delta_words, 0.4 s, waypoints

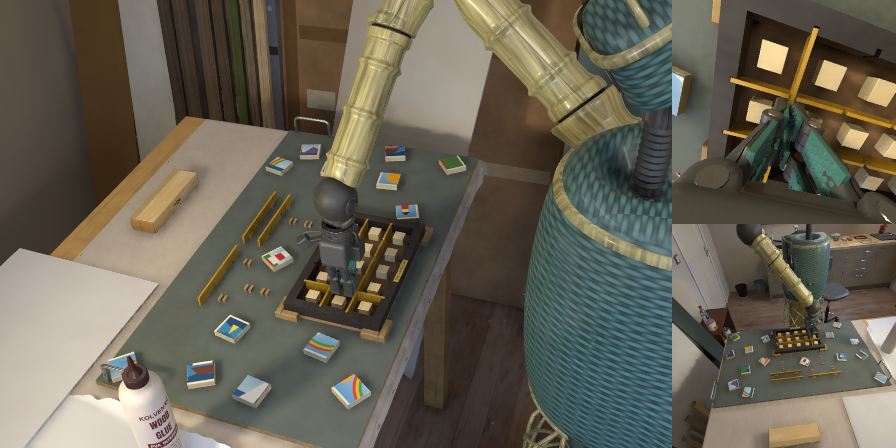R -68 1101 1144, 0 100 0, 36 0 93, 3. Base. Camera 2073, -5 63 77, 100 8 0

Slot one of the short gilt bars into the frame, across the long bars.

R left 1 down 2 tipaway 0 open 10 B500500500
